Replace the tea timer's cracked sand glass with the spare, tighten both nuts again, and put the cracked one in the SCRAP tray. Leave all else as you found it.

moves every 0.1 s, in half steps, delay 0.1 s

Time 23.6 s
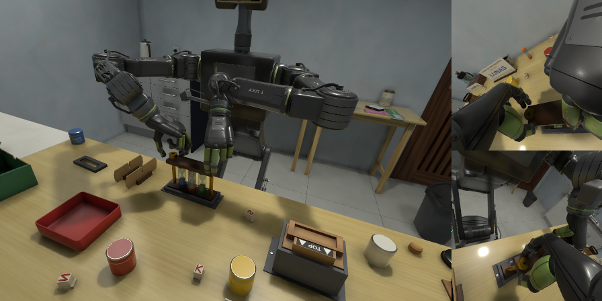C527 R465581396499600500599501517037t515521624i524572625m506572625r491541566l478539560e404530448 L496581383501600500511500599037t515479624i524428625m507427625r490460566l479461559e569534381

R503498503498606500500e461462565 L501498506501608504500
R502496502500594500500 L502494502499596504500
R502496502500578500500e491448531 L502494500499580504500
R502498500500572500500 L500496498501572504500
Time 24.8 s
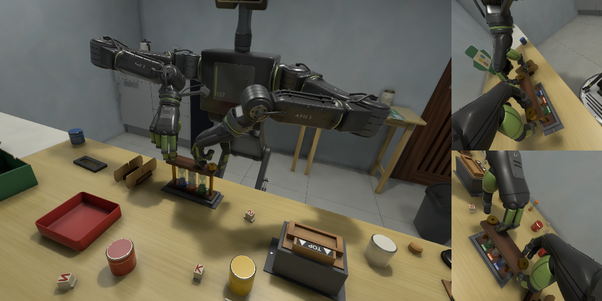C527 R466581396500600500481500402037t515521624i524572625m506572625r491541566l478539560e401521452 L497580383500600500589500454037t515479624i524428625m507427625r490460566l479461559e589542385

R500500500500612502500t500504500 L500498500500612500500t501494499i500503499
R500498502500610502500t500501500e581484425 L500498502500610502500t500498500i500502500
R499498504500574502500t500506499i500497499m500497499l501500499e563470454 L499496504498574502500t500494499i500503499m500503499r500500499
R501496504500532502500t499500500i500500501m500500501l501500500 L499496504498530500500t500501500i500500501m499500500r500500501
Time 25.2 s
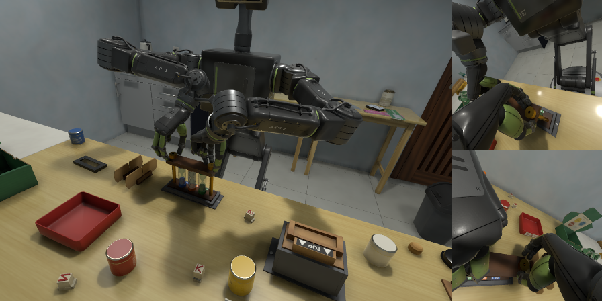C527 R466581395500600499423500436032t516523624i524570625m506570625r491541566l478539560e414520440 L496581383499600501539501408031t515476624i524430625m507429625r490460566l479461559e574544382

Rt500505500i500498500m500498500l500500499 L502496502r500500501
Rt500498501i500501501m500501501l500500501 Lt500503501m500499501r500500501
Ri500501500m500501500 Lr500500499
hold
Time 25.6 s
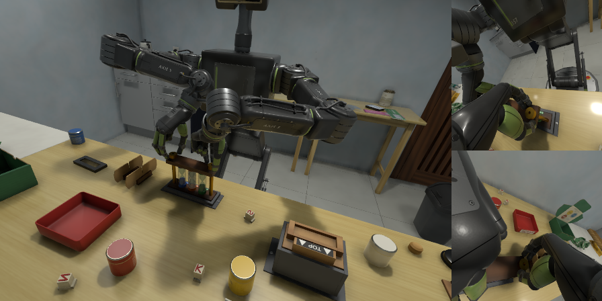C527 R466581396500600499419499442029t515525624i524570626m506569625r491541566l479539560e417517438 L497580383500600500533500406032t515477624i524430626m506429625r490460567l479461559e571543382

hold
R500498502
Rt500504500i500496500m500496500 Lt500496500i500506500m500504500
R500500502t500505500i500494500m500495500 L499500504t500494500i500507500m500506500
R502504500500498500500t500505500i500494500m500495500e504492499 L501502504i500507500m500506500
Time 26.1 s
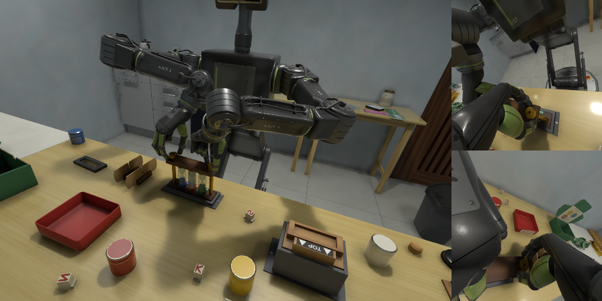C527 R466581396500600500419500442028t515525624i524568626m506568625r491541566l479539560e417517438 L497580383500600500533500406027t515475625i524433626m506432626r490460566l479461559e571543382

R502504500t500505500i500494500m500495500e506484499 L502504502t500495500i500502499m500506500
R502500500500498500500t500499500i500494500m500495500e506482501 Lt500500499m500506500
Ri500499500m500495500e502488502 L502500502500498500500t500496499i499506499m500502499
Rt501506499i499498499m500498499l500500499 Lt501490497i499509498m500504497r500499498l500500498
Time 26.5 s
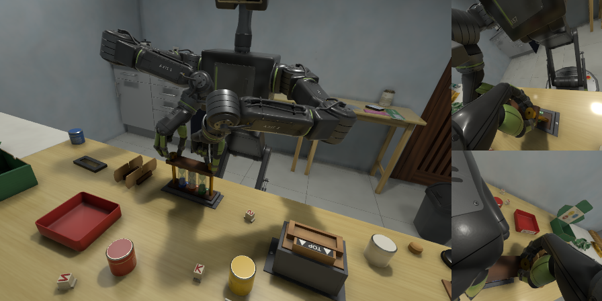C527 R466581396500600500420500440021t515527625i524562626m506563626r491541566l479539560e418515438 L497581383500600500534500406021t515472624i524435626m506436626r490460566l479461559e571543382

R502498502500498500500t501513497i499496498m500497498r499500497l500500497 Lt501485496i498510498m500506497r500500497
R502498502500496500500t501514497 L500500500498496500500t501487497i499508498r500500497l501500497
R500498502500464500500t501511497i499495498m500496498r500500497l501500497 L500498500498464500500r500500497
R500498502500422498500m500495498r500500497l501501497 L502498500500422500500t502487496i498509497r500500497l501499498e570496507
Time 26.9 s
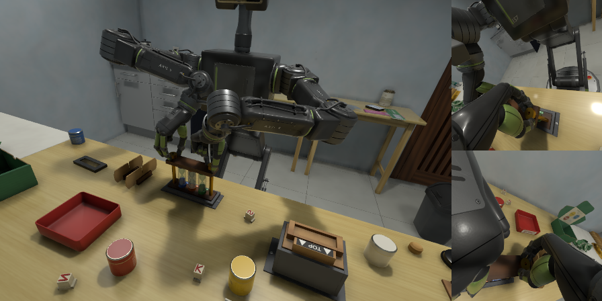C527 R466582396500600500423500437019t515530624i524563625m506564625r490540563l479539557e418514438 L496581383500600500538500408019t514471624i524437626m507437625r490460563l479461556e571543382

R499498504500398498500i499494498 L502500502500398500500t503486496m499506497r500500497l500500498
R499498504500390500500t500511497i499493498r500500497l500500498 L502500502500390500500r500500497l500500498
R499498504500396500500t500513496i499492498m500494497r500501497l500500498 L500500502502396500500l500500498
R500498502500404498500l500500498 L500500502502404500500r500499497l500499498
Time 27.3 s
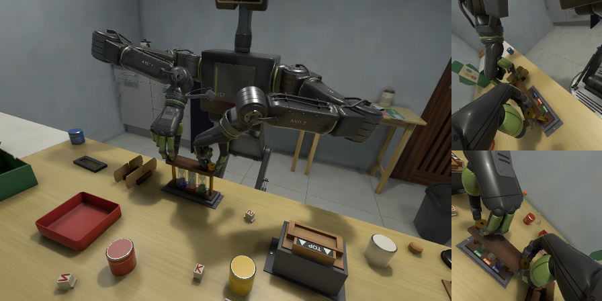C527 R466581396499600501486500401018t516530624i524563625m506563625r490540560l479540554e404516451 L497581383501600500591499458018t514470624i524437626m506437625r490460559l479461554e588542385

R500498502500412498500m500493497r500501498l500501498 L502500502500412500500
R500498502500420498500r500501498l500501498e478502536 L502500502500420500500
R500498502500428498500t499513496 L500500502500428500500m500506498r499499499l500499499e504496501
R500496502500430498500 L502502500500430498500
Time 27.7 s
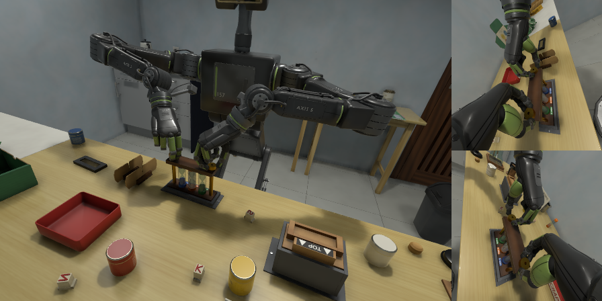C527 R466581396499600501547501412018t516530624i524563625m506563625r490542557l478541552e396518462 L497581383500600500598500520018t514471624i524437626m506437625r490459557l479460552e597539387

R500496502500432498500r499501499l500501499 L502502502500432498500
R500496500498430500500 L502502502500430498500t504486496r500498499
R500496500498428500500e502560480 L502502502500428498500
R500496500500416500500e515582460 L502504500499416496500
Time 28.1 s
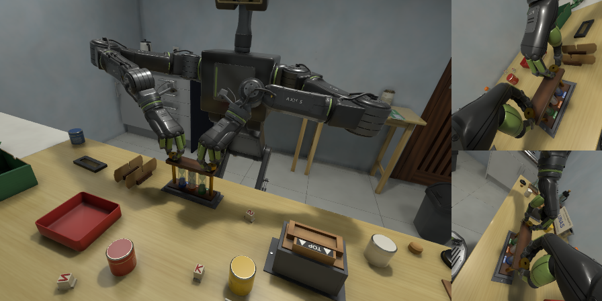C527 R466581396499600500585500447018t516530624i524563625m506563625r490543556l478542551e395523463 L496581383499600500575501566018t514471624i524438626m506437625r490457556l478459551e593539386

R500498502500402500500 L502504500499402496500
R500498502500390498500 L502504502501392496500e394488481
R500496502500390500500t500511497i499493498m500494498 L503504503501390496500t502488497i499507498m500504499e390456487
R502496502500426500500t500505499i499497499m500498499e535500458 L504502501499424496500t501495499i500503500m500502500e423446496
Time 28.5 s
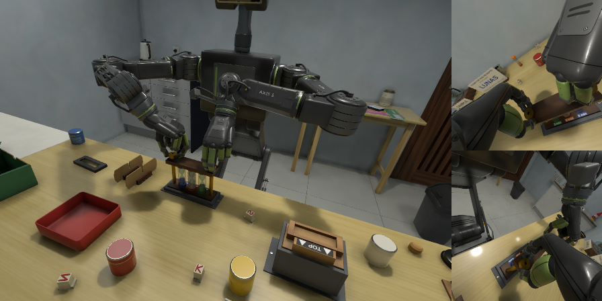C527 R466582396500600500599500517018t515530624i524563625m506563625r490543556l478542551e401536452 L496581383498600500513500599018t515471624i524438625m506438625r490457556l478459551e576538382

R502496502500470500500t500499500i500501500m500501500 Lt500501500i500499500m500499500e469462500
R502496502t500497500i500503500m500503500 L505502503t501502500i500497500m500497500
R502494500500504502500t500496500i500504500m500504500 L503498503500502498500t501503500i500495500m500495500
R500496502500538502500 L502498500502536498500
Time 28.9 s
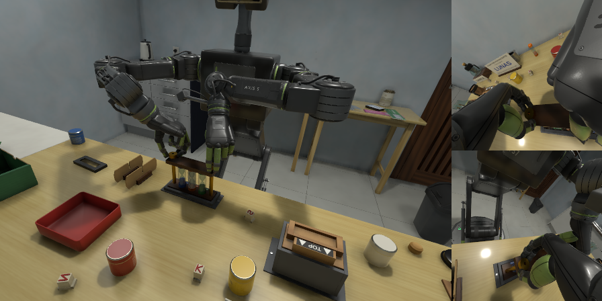C527 R466581396500600500592499539023t515527624i524565626m507566625r490543556l478542551e406535445 L496581383500600500490500599023t515474624i524436626m506436625r490457556l478459551e566530381

R500498502500580502500i500503500r500499502l500499502 L502496500502580500500i500496500e581490505
R501498504500602502500r500499504l500499503 L501496504502604502500m500499500r500500503l500501504
R503496505500608500500r501497505l501498506e455476568 L501496506502608502500m500499500r500502506l500501503
R503496503498598500500r500499506l501499504e467458556 L502494502499598504500r500501503l501503503
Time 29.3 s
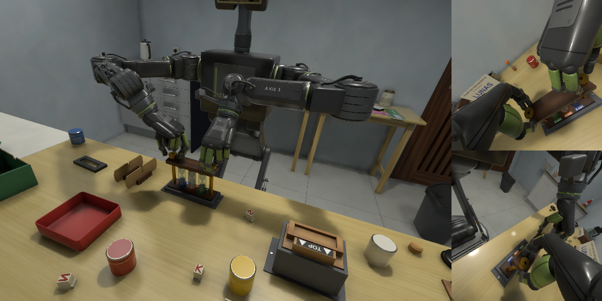C527 R465581396499600500598501481028t515525624i524568626m507568625r490541559l478541553e399534455 L496581383501600501546499589029t515475624i524431626m506432625r490457558l478459553e580529383

R502498500498584500500l500500502 L500496500499584504500r500502505l501501504
R502500500500578500500r500501503l500500502 L500498500502578502500m500499500r500501505
R502496500500576500500r500500502 L500494500502576502500e536500512
R502498502500574500500r500500502e498500500 L500494500501574504500l500500502
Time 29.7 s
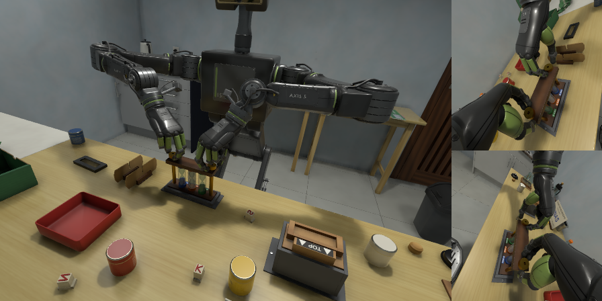C527 R466581396499600500568501427028t515525624i524569626m507568625r490541564l478540557e394526464 L497581383501600500590499545029t515476624i524431626m506431625r490459564l479461558e594531386

R502498502500576500500l501500501 L500496500499574504500
R500500500500578500500 L500498500500576502500r500501501
R500494498498582500500 L498496500498580502500
R502498500498584500500l500499501 L500498500498584502500e462550488
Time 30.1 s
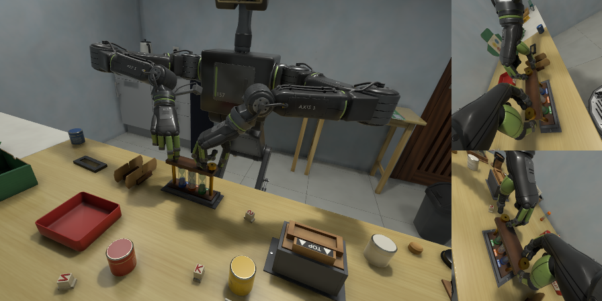C527 R466581396500600501519501402029t515525624i524569626m507568625r490541566l479540559e395525461 L497580383501600500599499490030t515476624i524431626m506431625r490460566l478461559e596532387

R502500500500596502500 L502498502500596502500
R500500500500608502500t500501500i499499500e569492415 L502498502500608500500t500499500i500502500
R502500500500612502500t500505499i499497499m500498499r500500499e580490415 L500498502498612502500t500495499i499504499m500502500r500500499
R502500502500604502500t500504500i500495500m500495500r500499500e587466427 L499500504498604502500t500495500i500506500m500504500r500499500
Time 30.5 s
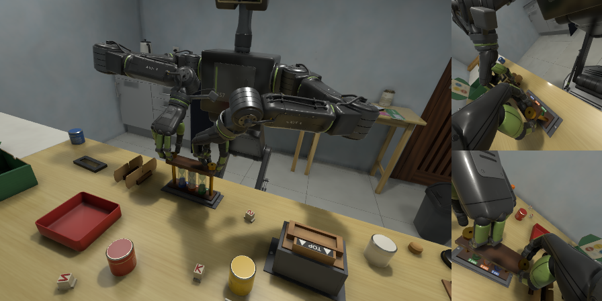C527 R466581396501600500448500414028t515526624i524568625m507568625r490541566l478539559e406524447 L497581383500600500567500426029t515475624i524432626m506431625r490460566l479461559e584540384

R502500502502566502500t500504500i500495500e560456458 L499500504500566500500i500505500m500504500
R500500502t500498500i500496500m500496500r500500501 Lt500500501i500502500m500504500
Ri500495500m500501500e506482499 L502500502t500502500i500499499m500504500
Rt501503500i500499500m500499500 L502500500498498500500t500500499i500502499m500499500
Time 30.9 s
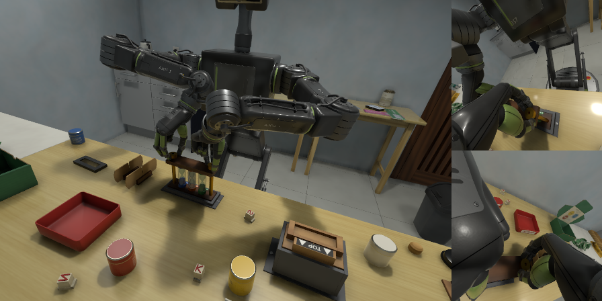C527 R466581395500600500419500441022t515527624i524563625m507564625r490540566l478539559e417518437 L497581383500600501533501406022t515472625i524435626m506436625r490459566l479461559e571541382

Rt501510498i500498499m500496499r500500498l501500499e504488501 L500500500t500493498i499505499m500501499r500500499
R500500502500498500500t501513497i499497498m499495498r500500497l501500497 Lt501489498i499507499m500504498r500500497l501500498
Rt500509498i499497499r500500497 L500498500500498500500t501486497i499509498m500506498
R500498502500492500500t500509498i499496499r500500497l501500497 L500498502500490500500t501489497i499507498r500500497l501500497
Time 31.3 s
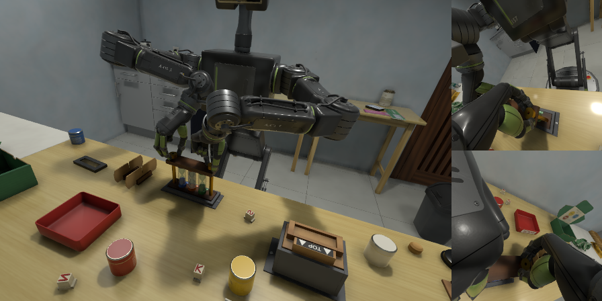C527 R466581396500600500420500440019t515529624i524562625m506564625r490540564l479539557e418515438 L497581383500600500534500406019t515470624i524436625m506436625r490459564l479461558e572541382

R500498502500456500500t500510498r500500497 L500498502500454500500t501492498m500504499r500500497
R499498504500416498500r500500497l501501498 L500498502498416500500r500500497l501500498e578500510
R499498506500394498500t500510497m500495498r500500497l500500498e421516575 L502500502500396498500t502491498r500500497l500500498
R499498506500390500500t499511497i499494498m500494498l500500498 L502500502500392500500t502489497m500505498r500500497l500500498e584482518
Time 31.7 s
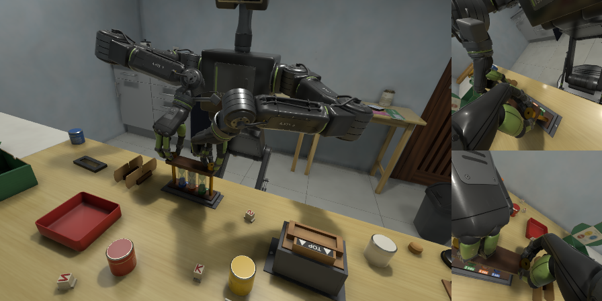C527 R466581396500600501451501413019t516530624i524563625m506564625r490540561l479539555e411515443 L497581383501600499570499428019t515470624i524437625m506436625r490460561l479461555e580541383

R497498503500398500500t499512496i499493498m500493498r500501497l500500498 L500500502500398500500t502488497i498508498l500500498
R498498502500406498500l500501498e451514565 L500500502500408500500t502487496m500506498r500499497l500499498
R498498502500414498500 L500500502500416500500
R498498502498422498500t498512497r500501499l500501499 L502500502500422500500t502489497i499507498m500504499l500499499e519492506
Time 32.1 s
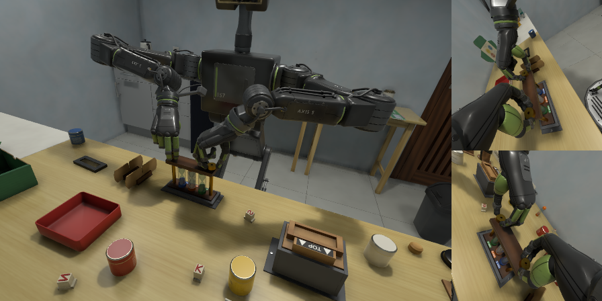C527 R466581396499600501522501402018t516530624i524562625m506564625r490541558l479540552e398519459 L497581383501600500600499493018t515470624i524437625m506436625r490459558l479460552e595536386

R498498502498426498500e487504524 L502502502502426500500t502488497i499508498m499505499r499499499l500499499
R498498502500426498500 L502502502500428498500t502487496m499505498e487508495
R498498500500428498500r499501499l500501499e497526497 L502502502500428498500r499499499l500499499
R500498498498428498500e499562487 L502504500500428498500r500499499
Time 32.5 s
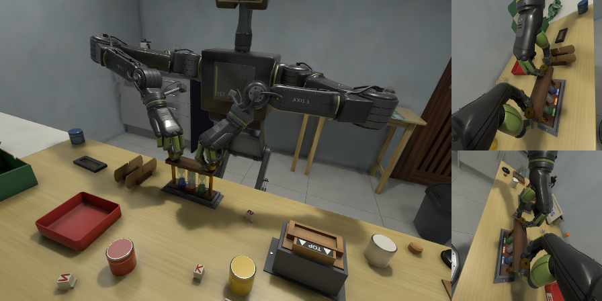C527 R466581396499600501570501428018t515530624i524562625m506564625r490541557l478541551e395520463 L496581383500600500589500546018t515470624i524437626m506436625r490458556l478459551e596535387

R502496500498422498500e505580477 L502504502501424496500
R500498500500408500500e524586454 L502504500499410496500e423492477
R500498500500398500500 L504504501499398496500
R500498500500390498500e528526463 L504504501501390496500e389478484
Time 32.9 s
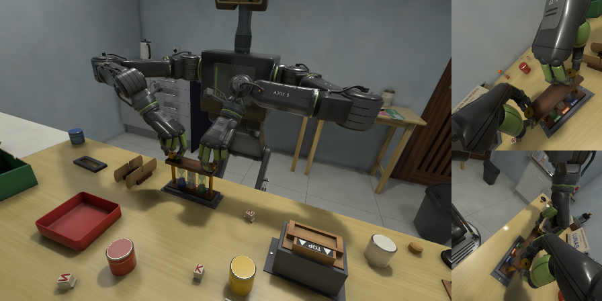C527 R465581396499600500598501482018t515529624i524562625m506564625r490542556l478542551e396535458 L496580383499600500546501589018t516470624i524437626m506437624r490457556l478458551e585535384

R502498500502396498500t499509498i499496499m500495498r500501500 L506504501501396496500t501491498i499506498m500503499e397452492
R502496498502436500500t500502500i500499500m500499500r500501500 L506502501499438496500t500497500i500501500m500501500e434452500
Rt500499500i500501500m500501500r500499500 L506502501499478496500t500501500i500498500m500498500e473472502
R504496501t500497500i500503500m500503500r500499500 L506500501t500502500i500496500m500496500e496480501
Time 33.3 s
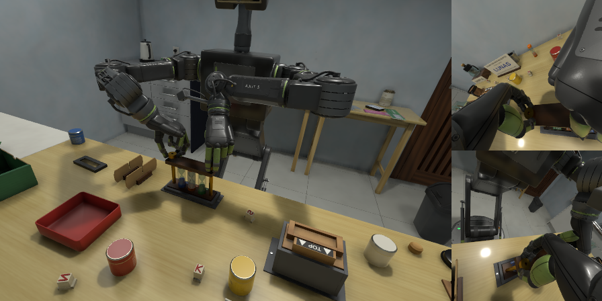C527 R465581396500600500592500539020t516529625i524563626m506564626r490543556l478542551e406538446 L496580383499600499490501599020t515472624i525437626m506437624r490457556l478458551e566528382

R504496501502512500500t500496500i500504500m500504500 L504498501502510498500t500502499i500496500m500496500e510480502
R503496503502552500500 L502498502502550500500i500498500m500498500
R501496504500590502500t500499500 L502496502502590500500t500501500
R501496504498606502500i500502500r500500503l501498502 L501494504500606502500
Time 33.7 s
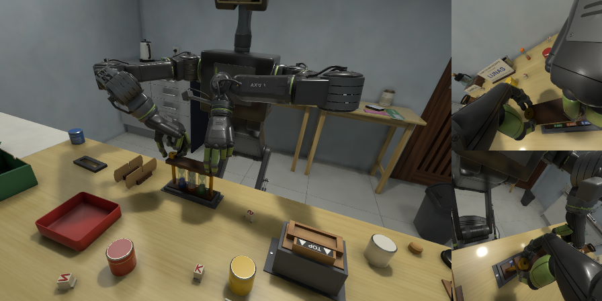C527 R465581396500600500599500515028t516525625i524567626m506568626r490542556l478542551e404538448 L496581383500600500514500599026t516474624i525433626m506433624r490457556l478458551e570524382

R503496503498606500500r500499503l500498505e458472563 L501494504500606502500
R503496503500596498500r500499507l500499504 L502496502502598502500i499498500m500499501r500500503l500501503
R502496500500584498500m501500500l500499506 L500496500501588504500r500501503
R500500500500580500500r500500504e495468515 L500498500501580504500r500502507l501502506
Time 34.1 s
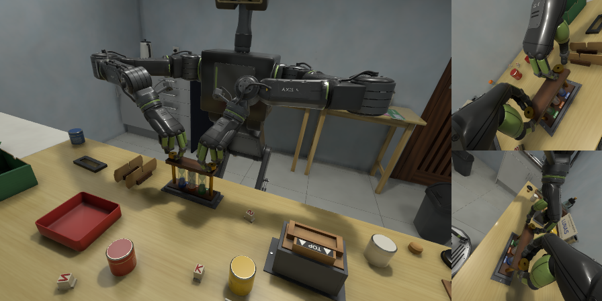C527 R466581396500600500583501444029t516525625i524569626m506569626r490540562l478540555e394533462 L497580383501600500577499563028t515475624i524432626m506432625r490458557l478459552e590526385

R502500502500578500500r500500502e499462506 L500496500500578502500m501499500r500501504
R502498502500578500500r500500502 L500494498499576504500r500500504l500500503
R502496502500578500500l501500501 L500494498499576504500r500500502l500500502
R500500500500582500500 L500498500500580502500t500501500r500500502
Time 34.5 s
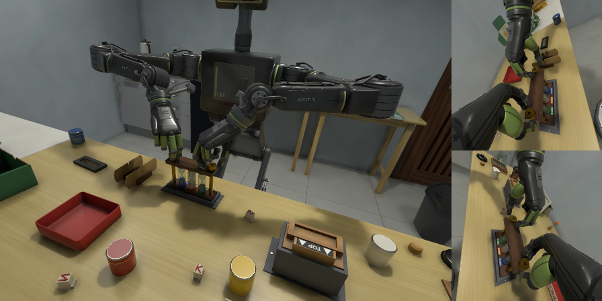C527 R466581396500600501539501408029t516525625i524569626m507569626r490540565l478539559e394526463 L497580383500600500599500511029t515475624i524431626m507431625r490459563l478460557e597528387

R500498498498584502500e531490449 L498496502500584502500r500500502e468552489
R502498500500592502500 L500498502500590502500l501500501
R502498500500602500500t499501500i500499500m500499500 L502500502500602500500i500502499m500501500r500501502
R502500500500610502500e576492414 L500498502498610502500t500498500r500501501
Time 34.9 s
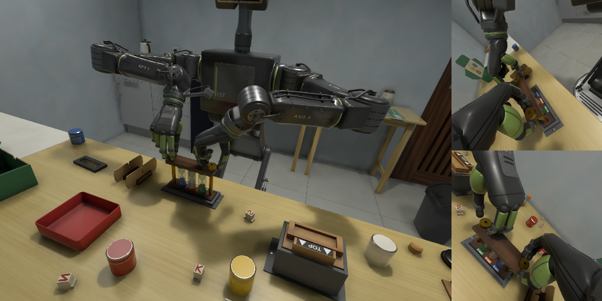C527 R466581396500600500475500403029t515525625i524569626m507569626r490541566l479539559e401524453 L497580383500600500586500449029t515475624i524431626m507431625r490459565l479461559e591537385

R502502500500612502500t500501500i500499500e585470420 L500500502498612502500t500493499i500504499m500503499r500500499l500500499
R502498502500584502500e571460446 L502500502500584500500t500498500i500500501m500501500r500500499l500501500
R500496502502540502500 L501498504500540500500t500495499i499502500m500503499r500500498l500500499
Lt501491498i499505499m499505499r500500497l501500497
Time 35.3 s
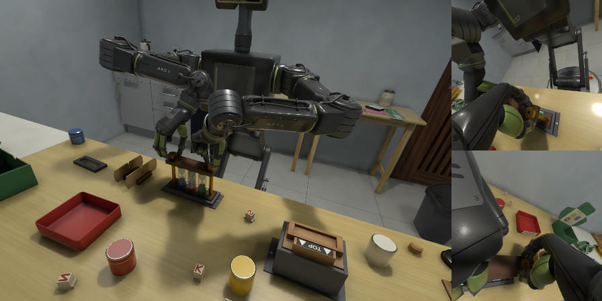C527 R466581395500600499420500440027t515526625i524568626m507568626r490541566l479539559e416520438 L497581383500600501534501406023t515471624i524433625m507433625r490460565l479461559e573539382

Lt500503501i500499500m500499501r500500501l500500501
Lm500498501
Rt500501500i500498500m500498500 L500498500t499504501
R502500502t500505500i500494500m500494500 Lt500495499i500502500m500503499
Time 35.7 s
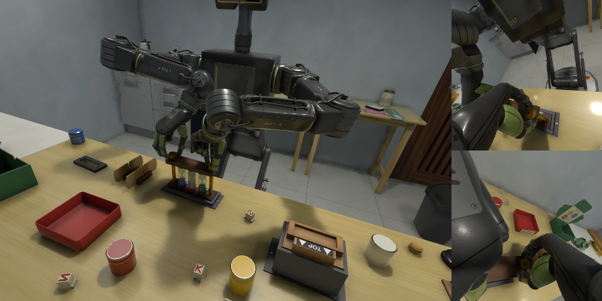C527 R466581396500600500419500441027t515526625i524567626m507568626r490541566l479539559e417519437 L497581383500600500532500405025t515473624i523433625m506433625r490460566l479461559e572539382

Rt500505500e502490500 L500500502498498500500t501489497i500505499m500506498r500500497l501499498
R500500502500498500500t500502500i500494500e502482502 Lt501485496i499507498m500507497
Rt500502499i500498499e499484504 L502498502500498500500t501488497m500506498r500500497l501500497
Rt500508498i499497499m500495498r500500499l500501499 L502498502500498500500i499506499r500500497l500500498
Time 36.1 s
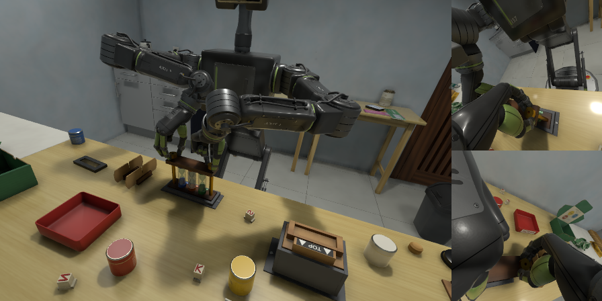C527 R466581395500600500419500441020t515528625i524562626m507564626r490541566l479539560e418517437 L497581383500600500533500406019t515469623i523435625m506435624r490460563l479460558e572539382

R501500504500498500500t501515496i499495498m499493497r500500497l500500497 Lr500500497l500500498
Rt501516495i499494498m499492496l501500497e502494500 L500498502500498500500r500500497l500500498
Ri499493498r500500497l501501497 Lr500500497l501499498
R500498502500472500500t501515496m500492497r500500497l501501497 L500498502500472500500
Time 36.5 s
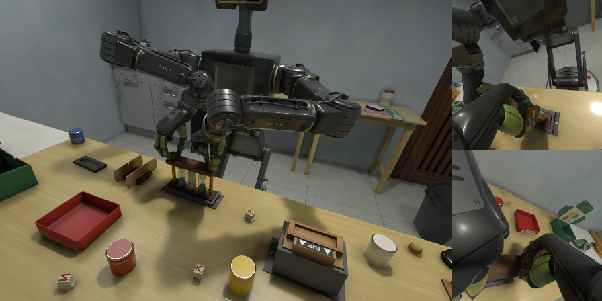C527 R466581396500600500420500440018t515530624i524562625m506563625r490540563l479539557e418515438 L497581383500600500535500406019t515469624i523435625m507435625r490460560l479460555e572539382

R500498502500430498500 L500500502500430500500r500499498l500499498
R499498504500402498500r500500497l500500498 L500500502500402500500e587490513
R499498504500392498500 L500500502500392500500
R499498504500394498500r500501497l500500498 L500500502500396500500r499499499l500499498
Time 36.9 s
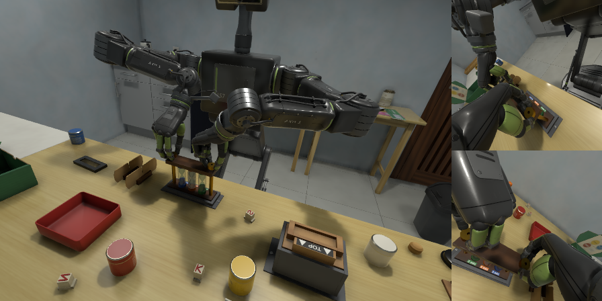C527 R466581396500600501462501407018t516530624i524562625m506563625r490540559l479540554e409516446 L497581383500600500578499438019t515469624i524435625m507436625r491459558l479459553e583538383

R500498502498404498500e447512568 L500500502500404500500
R498498502498412498500 L500500502500412500500e534474513
R498498502500420498500t500515496r500501499l500501499 L500500502500420500500r500499499
R500500502500424500500 L500502502502424500500e503500503
